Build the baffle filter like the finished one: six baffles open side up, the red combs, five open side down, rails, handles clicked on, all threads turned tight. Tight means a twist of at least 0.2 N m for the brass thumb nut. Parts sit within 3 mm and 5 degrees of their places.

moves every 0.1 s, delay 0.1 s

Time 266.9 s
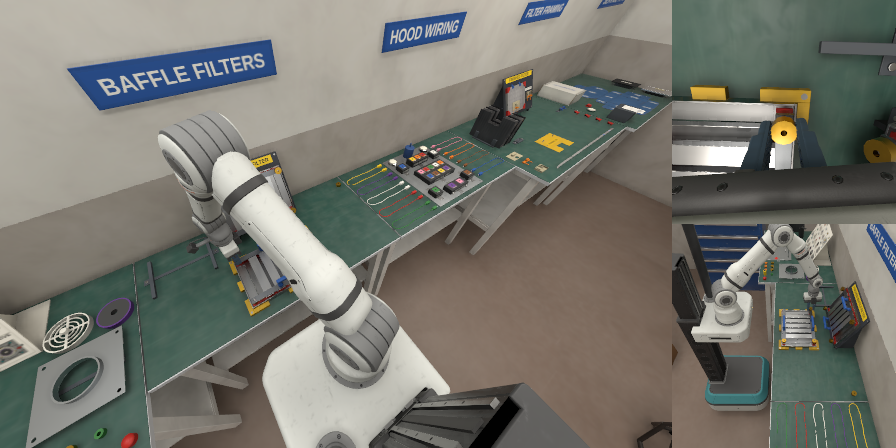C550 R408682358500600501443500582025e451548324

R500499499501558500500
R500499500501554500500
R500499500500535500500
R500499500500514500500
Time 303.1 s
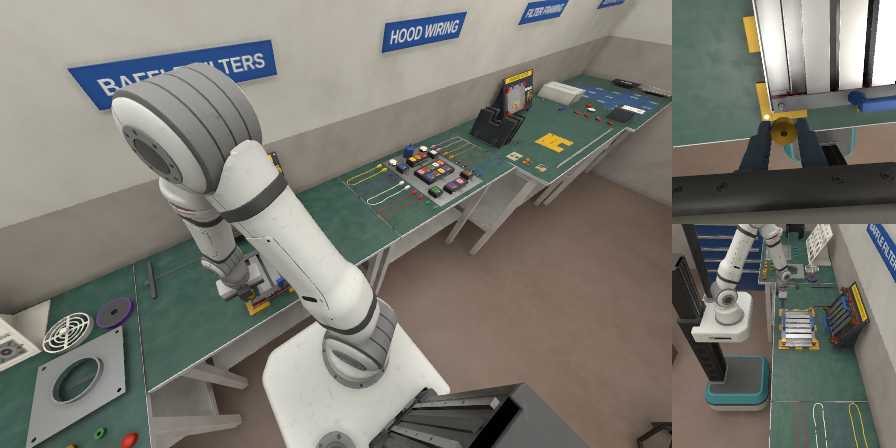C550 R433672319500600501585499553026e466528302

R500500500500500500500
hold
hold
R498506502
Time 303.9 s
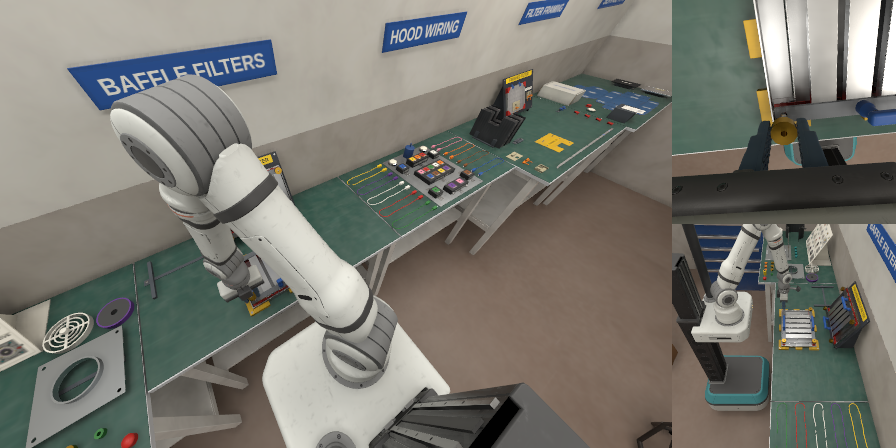C550 R432677320500600501585499553026e462531304

R500503500
R500500500
hold
R500500500
R500502500
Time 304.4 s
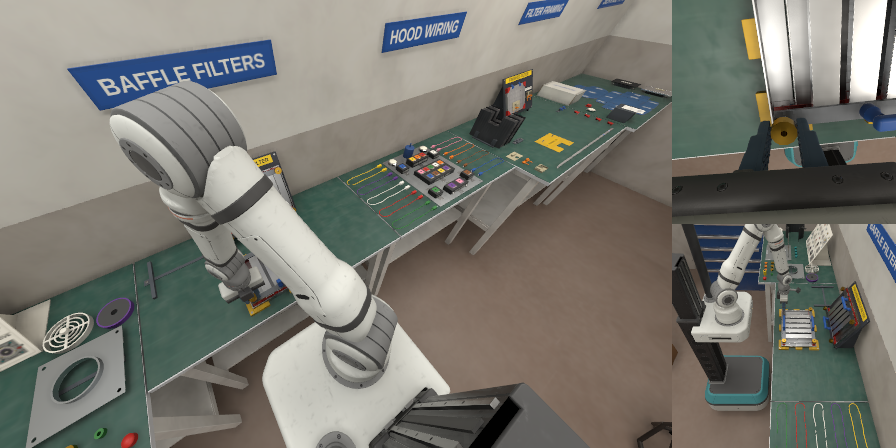C550 R432679320500600501585499553026e459533306

R500504500
R500505500
R500506500
R500507500
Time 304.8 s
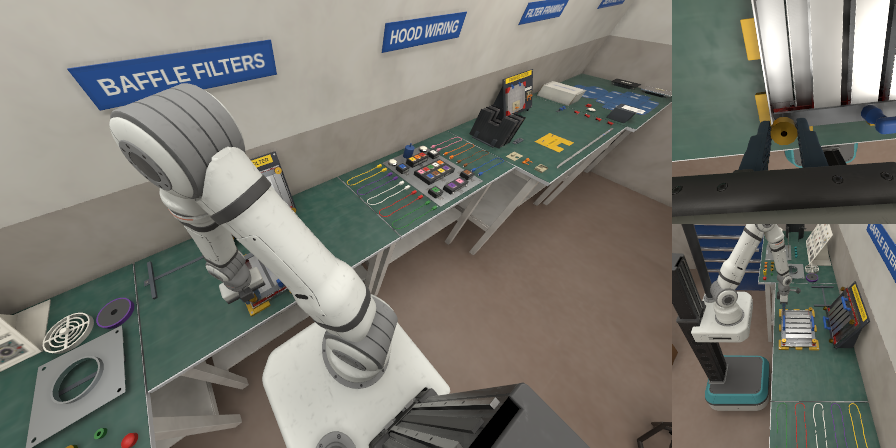C550 R432680320500600501585499553026e458534306

R500504500
R500500500
hold
hold
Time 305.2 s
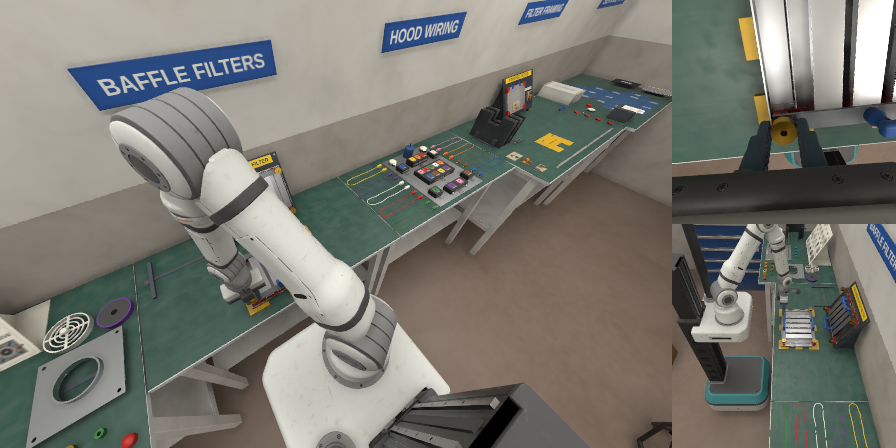C550 R432682320500600501585499553026e457535307

hold
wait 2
R500500500500523500500
R500500500500547500500
R500500500500557501500
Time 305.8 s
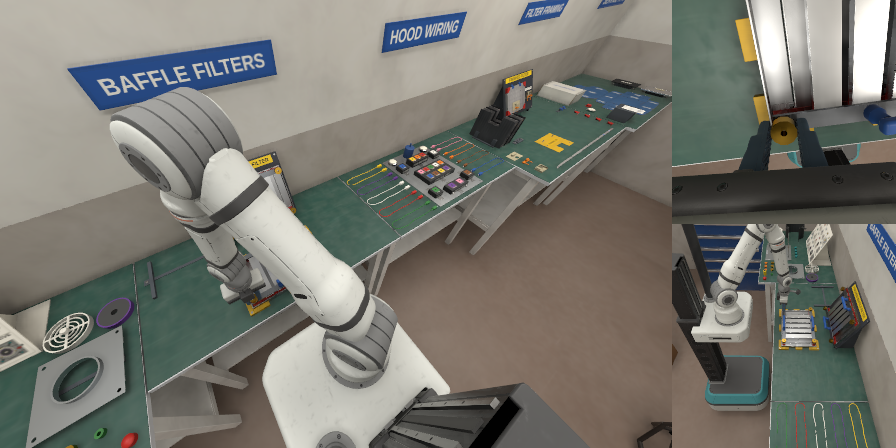C550 R432682320500600501590499543026e457535307

R500500500500557501500
R500500500500557500500
R501499500500557500500
R501499500501558500500
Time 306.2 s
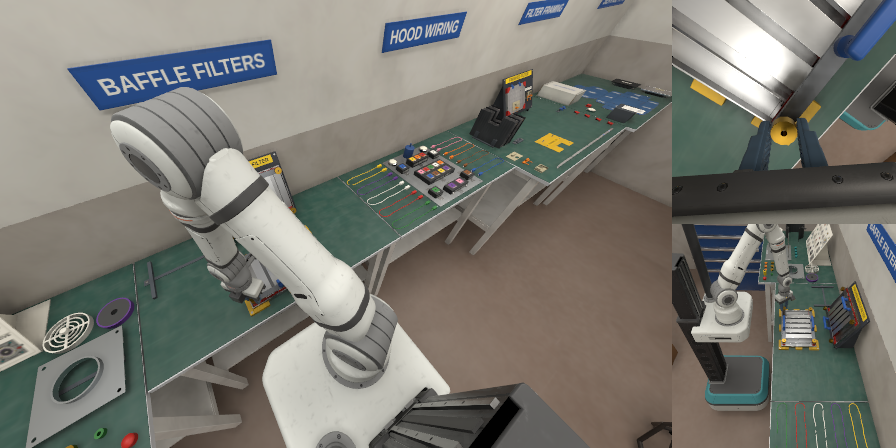C550 R432682320500600501593500462026e457535307

R501499500501558500500
R501499500501557501500
R501499500500557501500
R501499499500558500500
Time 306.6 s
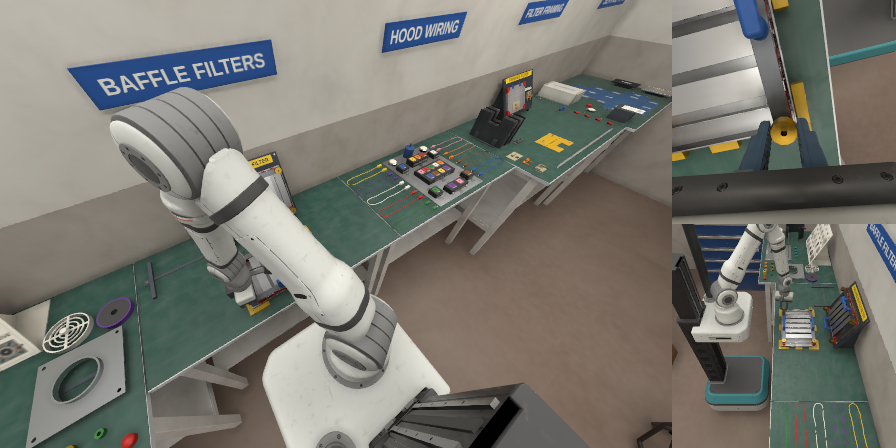C550 R432682320500600501534501406026e457535307

R501499499500558500500
R501499499500557500500
R501499499500557500500
R501499499500558500500
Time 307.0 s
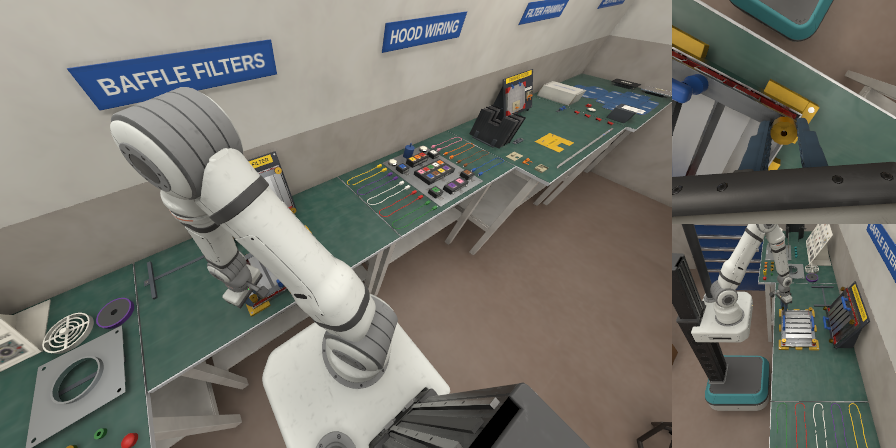C550 R432682320500600501453501412026e457535307

R501499499500558500500
R501499499500557500500
R500499499501557500500
R500499499501558500500
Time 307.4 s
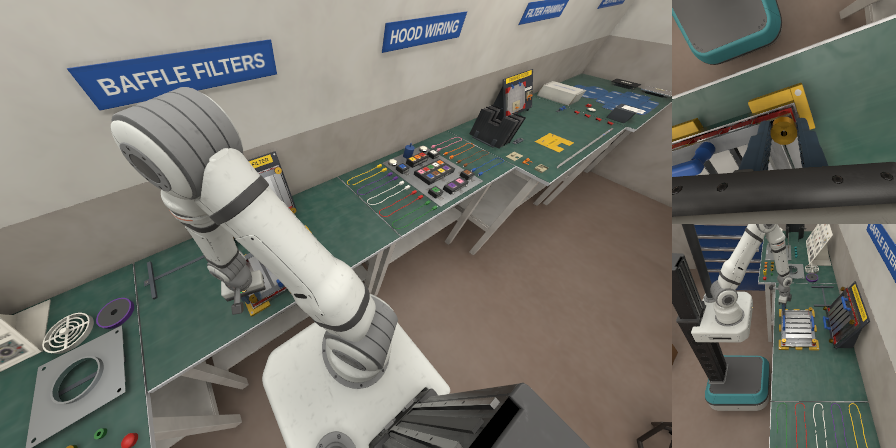C550 R432682320500600501403500476026e457535307

R500499499500558501500
R500499499500557501500
R500499499500557501500
R500499499501557501500
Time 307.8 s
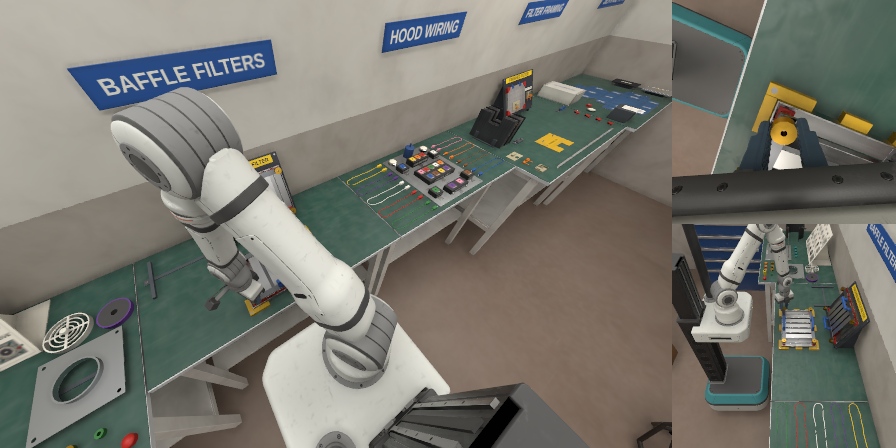C550 R432682320500600501417500556026e457535307

R500499499501557500500
R500499499500556500500
R500499499500551501500
R500499499501532501500
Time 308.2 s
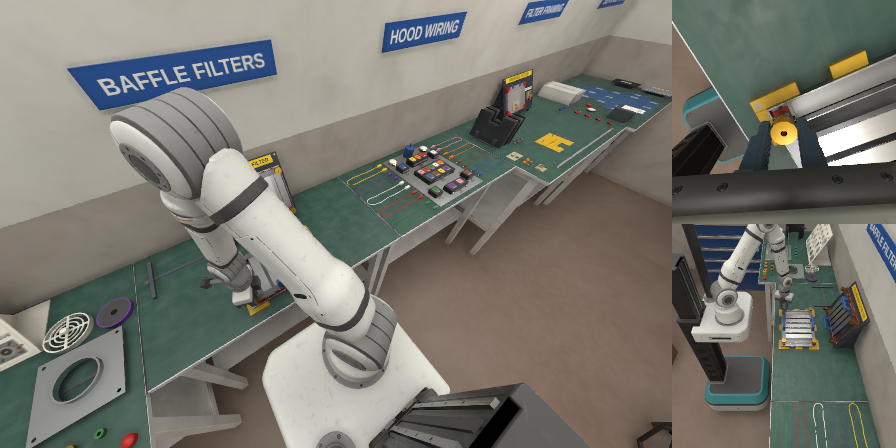C550 R432682320500600501485499599026e457535307

R500499499500512500500
R500499499500502500500
hold
hold
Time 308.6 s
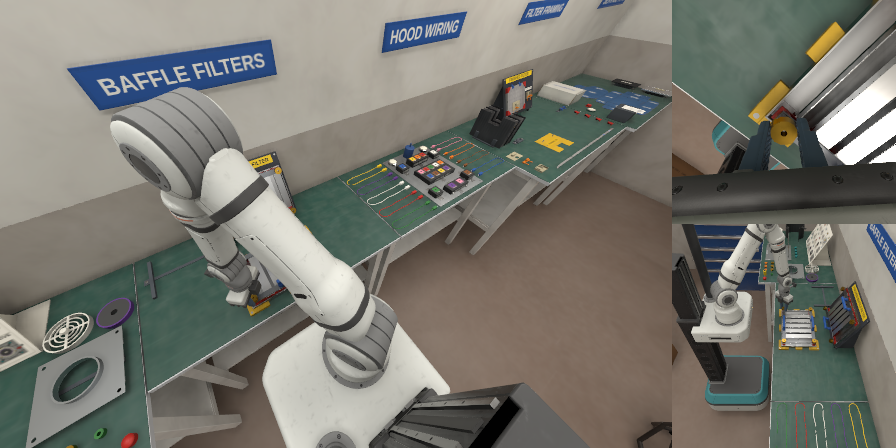C550 R432682320500600501514499599026e457535307

R500499499500477500510
R500499499500453500507
R500499499500443500500
R500499499500442499500
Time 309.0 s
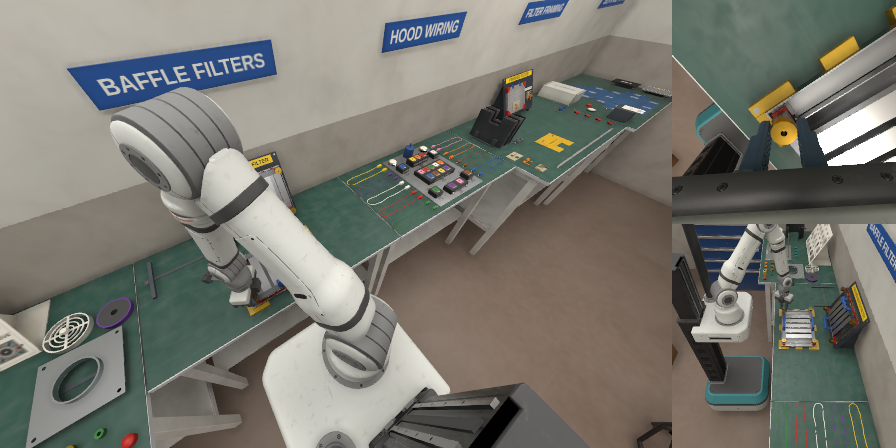C550 R432682320500600501483499598028e457535307

R500500500500442499500
R499500501499442500500
R500500500499443500500
R500500500500443500500
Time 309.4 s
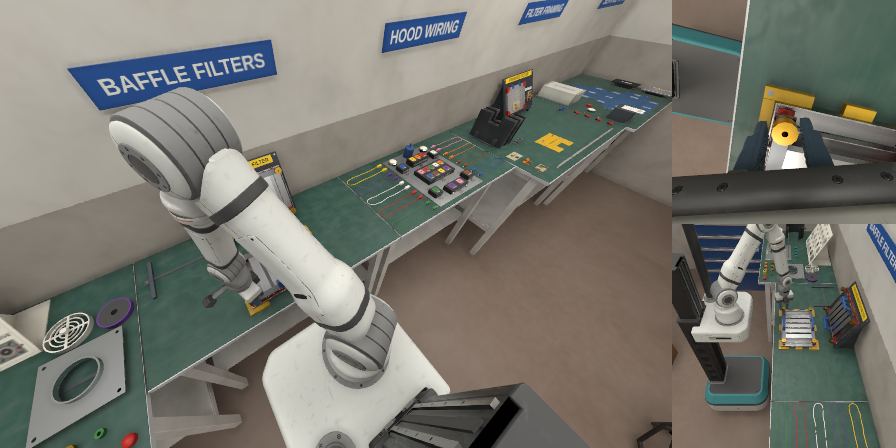C550 R432682320500600501415499552033e457535307

R500500500500442499500
R500500500500442499500
R500499500500443500500
R501499500500443500500
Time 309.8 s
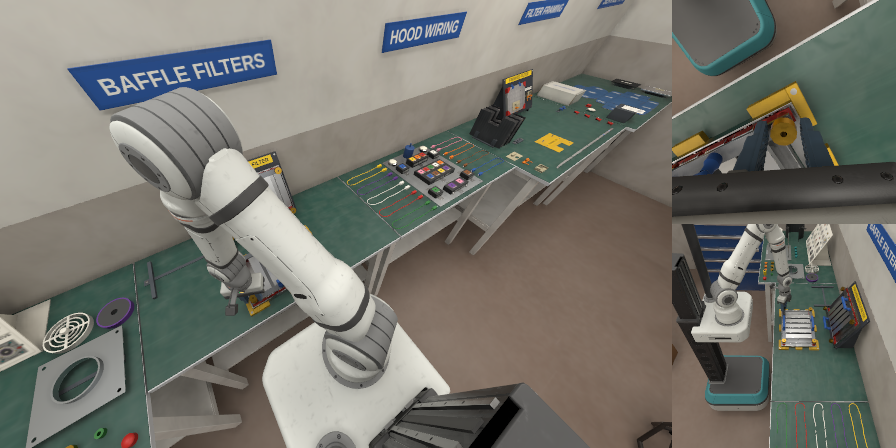C550 R432682320500600501404500472033e457535307

R500500500500442499500
R500500500500442499500
R500500500499443500500
R500500500499443500500
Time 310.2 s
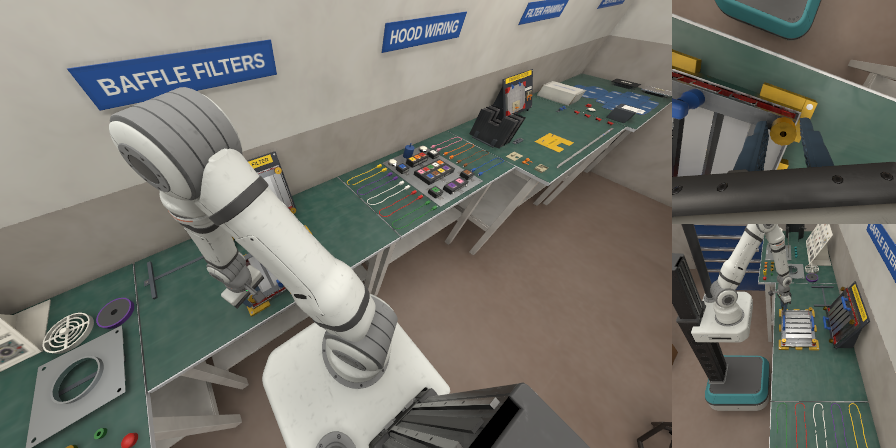C550 R432682320500600501457501410033e457535306

R500500500500443500500
R500500500500442499500
R500499500500442499500
R500499500500443500500
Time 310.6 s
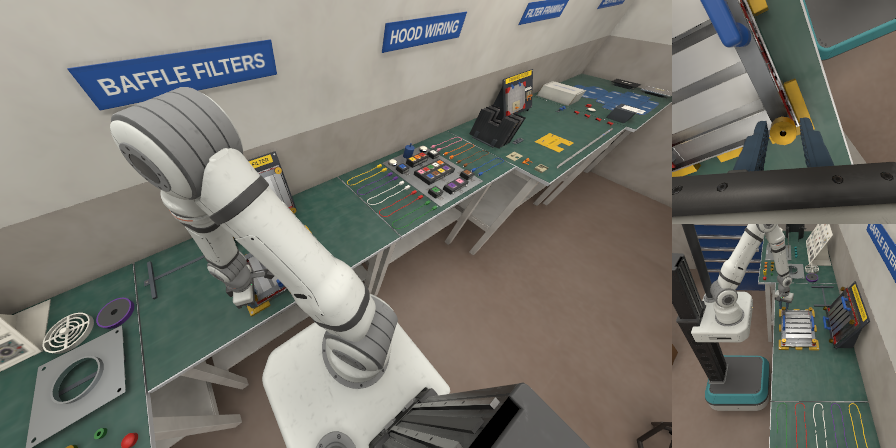C550 R432682320500600501538501408033e457535307

R500500500500443500500
R501500500500443500500
R500500500500442500500
R500500500500442500500
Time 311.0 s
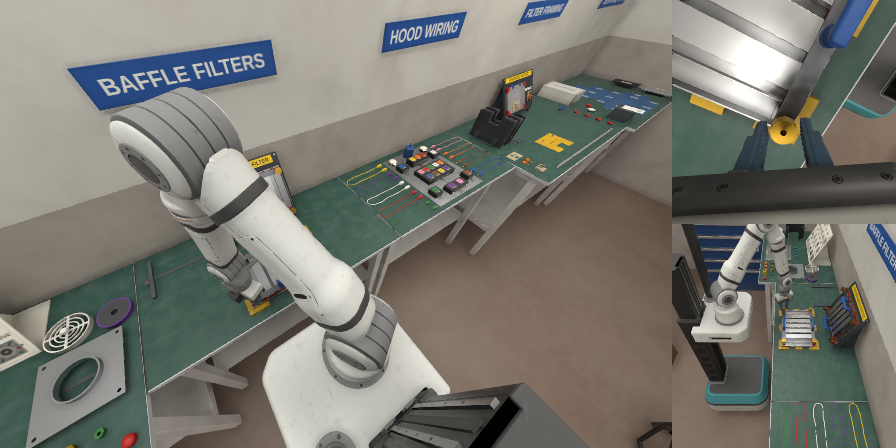C550 R432682320500600501594501466033e457535307

R500500500500443499500
R500500500500444499500
R500500500500451500500
R500499500499465500487
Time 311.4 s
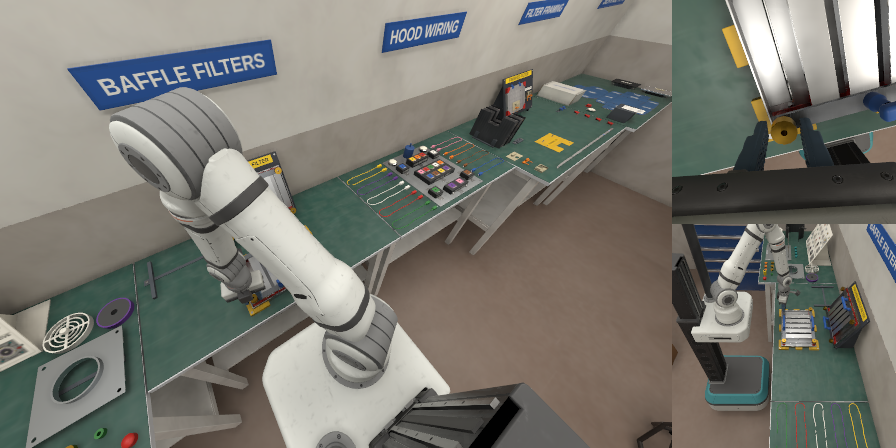C550 R432682320500600501588499547033e457535307

R500499500500500500500
R500500500500536500500
R500500500500554500500
R500500500500557501500
